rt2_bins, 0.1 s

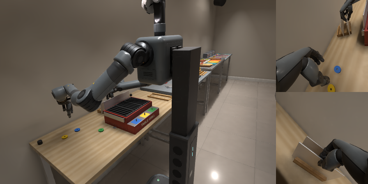R 650 -114 101, 8 2 -100, 97 24 8, 0, tips 16 39 123, 24 53 125, 6 53 124, -13 40 60. L 620 308 169, 0 0 -100, -81 59 0, 52, tips 17 -12 124, 27 -81 125, 6 -81 124, -13 -40 66. Base. Camera -381 810 656, 57 -75 -33, -81 -58 -6

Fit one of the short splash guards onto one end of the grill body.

0 128 128 128 128 128 128 255 128 128 128 128 128 128 128 128 128 128 129 127 128 128 128 128 128 128 116 128 128 128 128 128 128 128 128 128 128 128 128 128 128 128
